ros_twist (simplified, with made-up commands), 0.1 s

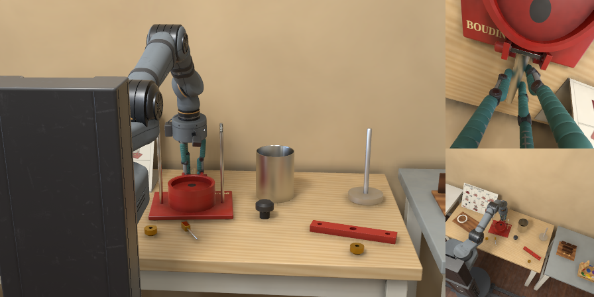R 693 -100 38, 10 1 -100, -90 44 -8, 32. Base. Camera -1083 -377 723, 95 10 -31, 10 -100 -1

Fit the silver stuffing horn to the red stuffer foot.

twist: {linear: {x: 0.000, y: 0.000, z: 0.000}, angular: {x: 0.00, y: 0.00, z: 0.00}}
gripper: {position: 0.024}
cmd_vel: {linear: {x: 0.000, y: 0.000}, angular: {z: 0.00}}
